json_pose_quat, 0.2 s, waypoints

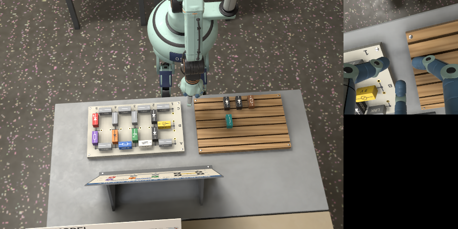R 317 2 882, -1 -1 -100, 69 73 -1, 39, tips 0 -27 146, 24 14 147, -24 14 146. Base. Camera 1230 -128 2478, -46 2 -89, 7 100 -1
{"arm": {"position": [0.317, 0.002, 0.882], "rotation": [0.002, -0.370, -0.929, 0.006], "gripper": 0.039, "thumb": [0.000, -0.027, 0.146], "index": [0.024, 0.014, 0.147], "middle": [-0.024, 0.014, 0.146]}, "base": [0.000, 0.000, 0.000]}

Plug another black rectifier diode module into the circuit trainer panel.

{"arm": {"position": [0.312, 0.086, 0.882], "rotation": [0.002, -0.592, -0.806, 0.003], "index": [0.023, 0.012, 0.146], "middle": [-0.023, 0.013, 0.146]}, "base": [-0.001, 0.000, 0.000]}
